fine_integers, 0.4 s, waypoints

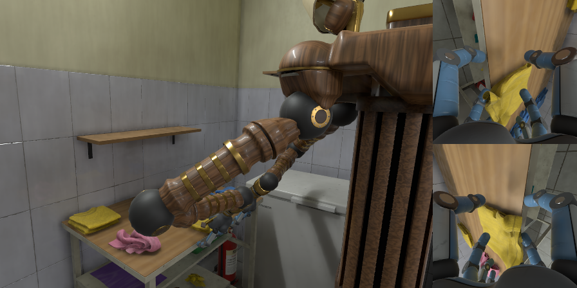R 521 -102 39, 70 6 -71, -53 70 -47, 104, tips 0 -62 179, 62 0 179, 0 62 178, -62 0 179. L 521 109 39, 71 -3 -71, 52 71 48, 104, tips 0 62 179, 62 0 179, 0 -62 178, -62 0 179. Base. Camera -109 901 592, 57 -80 -17, -81 -58 3
52058,-10195,3905,-9390,21862,-3140,10448,0,-6227,17891,6175,16,17879,35,6182,17844,-6203,-7,17887,52059,10882,3886,9260,21961,3405,10430,0,6237,17898,6171,-6,17874,-3,-6153,17850,-6205,-20,17861,0,0,0

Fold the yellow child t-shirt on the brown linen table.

51855,-10054,3531,-9059,21935,-2846,8128,0,-4940,17894,4921,16,17880,35,4928,17846,-4950,-7,17889,51777,10498,3575,8923,22031,2914,8167,0,4952,17901,4915,-6,17876,-3,-4998,17851,-4950,-20,17863,-14,-2,1
